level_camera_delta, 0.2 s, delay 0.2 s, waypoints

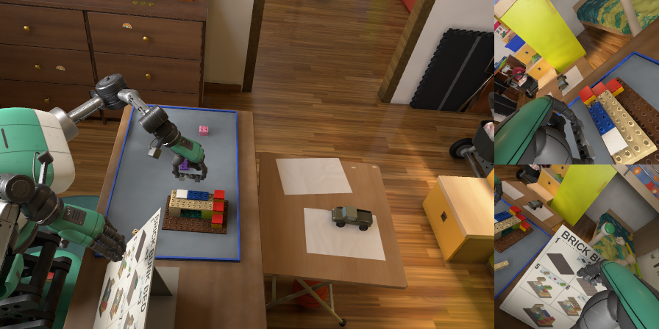R -240 789 504, 0 100 0, 100 0 3, 96, tips 15 -12 123, 21 106 124, 4 106 125, -13 107 122, -28 104 102. L -65 938 863, -1 100 1, -100 -1 1, 39, tips 15 -10 124, 15 -83 125, 6 -45 63, -10 -42 56, -22 -42 51. Base. Camera 1821, 8 71 70, 99 -11 0

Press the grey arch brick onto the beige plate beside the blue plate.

R500499500500500500500 L503495446499498499485t501483498i501516498m500501500r500501501l500500500 B500500500
